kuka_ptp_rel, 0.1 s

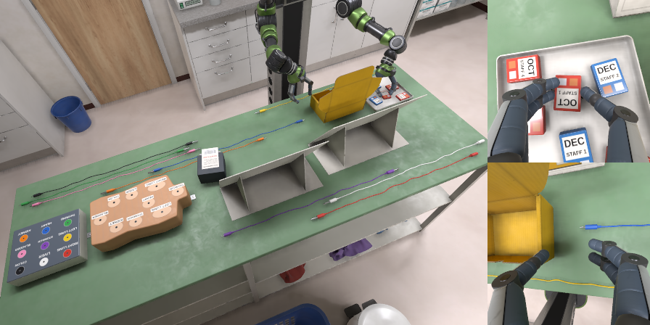R joints 17 -10 107 54 -93 68, 460 -202 114, 37 17 -91, 6 -98 -16, 60, tips 0 -39 146, 12 38 146, -12 38 147. L joints 15 1 82 44 -80 43, 545 245 24, 51 -3 -86, -22 -97 -10, 34, tips 0 26 145, 12 -22 146, -12 -28 147. Torso joints 787. Base. Camera 1401 -784 1078, -57 14 -81, 36 93 -9

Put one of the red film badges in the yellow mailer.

R: GRIP(60.1)
L: PTP_REL {A1 -0.31, A2 -0.52, A3 3.14, A4 -0.24, A5 -1.66, A6 2.05}
L: GRIP(18.8)
